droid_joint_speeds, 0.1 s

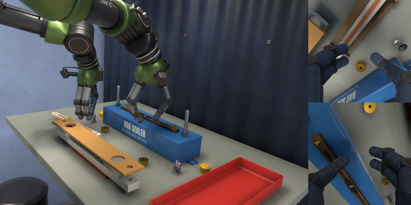R joints -25 7 75 -30 -58 -124, 516 -69 97, -5 1 -100, -94 35 5, 31, tips 0 -25 145, 12 23 146, -12 23 147. L joints -21 -2 79 -37 -62 -106, 452 133 59, -4 -3 -100, 77 64 -5, 34, tips 0 26 146, 12 -25 147, -12 -25 147. Torso joints 835. Base. Camera 83 -554 313, 66 71 -26, 74 -67 7

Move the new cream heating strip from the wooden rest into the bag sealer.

[-0.07, 0.41, -0.51, 0.30, 0.38, -0.66, 0.75, 0.000, 0.000, 0.000, 0.000, 0.000, 0.000, 0.000, 0.000, 0.000, 0.25, -0.34, 0.35, 0.57, 0.68, -1.43, 0.73, 0.000, 0.000, 0.000, 0.000, 0.000, 0.000, 0.000, 0.000, 0.000, 0.000, 0.000, 0.000, 0.00]
